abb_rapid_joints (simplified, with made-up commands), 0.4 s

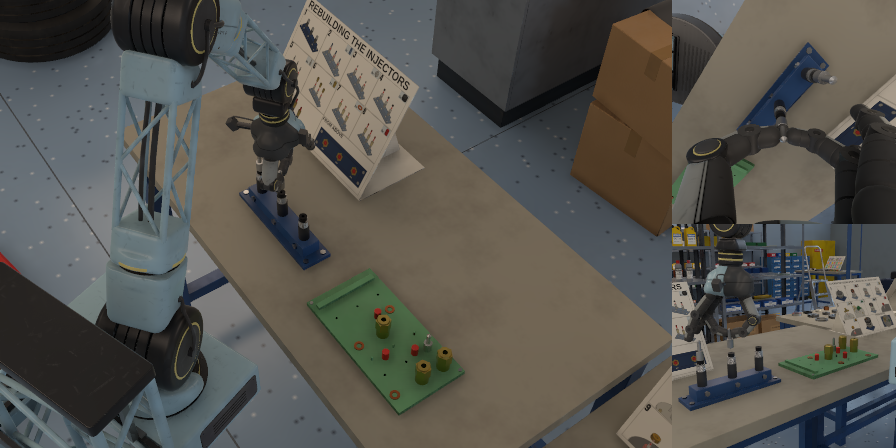R joints -18 21 -1 122 1 33 -2, 588 163 150, 7 2 -100, 94 32 7, 5, tips 0 -16 157, 30 95 176, 0 12 160, -30 105 172. Torso joints 523. Camera -392 -682 1434, 54 39 -74, 58 -81 0
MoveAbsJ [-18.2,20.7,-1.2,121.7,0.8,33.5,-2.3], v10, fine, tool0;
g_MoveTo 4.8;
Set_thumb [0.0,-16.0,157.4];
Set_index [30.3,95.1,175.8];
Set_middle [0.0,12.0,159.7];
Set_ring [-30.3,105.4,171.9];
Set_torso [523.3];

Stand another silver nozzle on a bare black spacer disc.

MoveAbsJ [-18.0,20.7,-1.1,121.9,1.0,33.0,-2.5], v10, fine, tool0;
g_MoveTo 0.0;
Set_thumb [0.0,-13.3,156.1];
Set_index [30.3,95.6,175.7];
Set_middle [0.0,7.0,157.0];
Set_ring [-30.3,105.6,171.7];
